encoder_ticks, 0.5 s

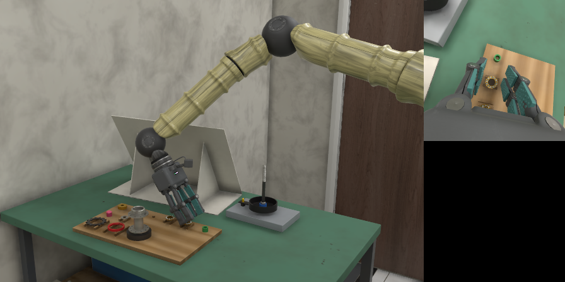R joints 111 40 28 79 -32 -77 34, 717 -396 54, -51 28 -82, 47 88 1, 42. Torso joints 693. Base. Camera 602 861 614, 4 -96 -27, -100 -4 0
3314,2505,2368,2947,1679,1171,2432,42,693,0,0,2048

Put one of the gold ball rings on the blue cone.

3310,2504,2367,2945,1682,1177,2434,22,693,0,0,2048
